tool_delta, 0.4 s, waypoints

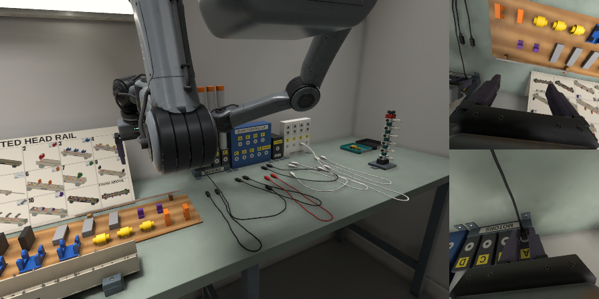R -125 356 915, -18 90 40, -91 0 -42, 22. L -274 225 673, -10 97 23, -91 0 -42, 94. Base. Camera 428, -2 31 95, 100 5 0

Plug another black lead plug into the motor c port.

R500500496500500500498 B500500500
